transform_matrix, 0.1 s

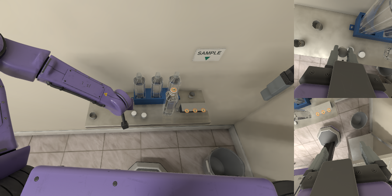R 333 -364 401, 0 0 -100, 0 -100 0, 94. L 432 131 110, 42 7 -90, 8 -100 -4, 28. Base. Head 3 59. Camera 119 3 705, 52 3 -85, 5 -100 0
right matrix: 1.000 0.000 0.000 0.333 0.000 -1.000 0.000 -0.364 0.000 0.000 -1.000 0.401; gripper: 0.094
left matrix: 0.904 0.076 0.421 0.432 0.052 -0.996 0.070 0.131 0.425 -0.041 -0.904 0.110; gripper: 0.028
base: 0.000 0.000 0.000
head: 0.051 1.021

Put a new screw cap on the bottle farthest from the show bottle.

right matrix: 1.000 0.001 0.001 0.333 0.001 -1.000 0.001 -0.364 0.001 -0.001 -1.000 0.401
left matrix: 0.843 0.293 0.450 0.445 0.231 -0.954 0.188 0.109 0.485 -0.055 -0.873 0.158; gripper: 0.000
head: 0.049 1.021
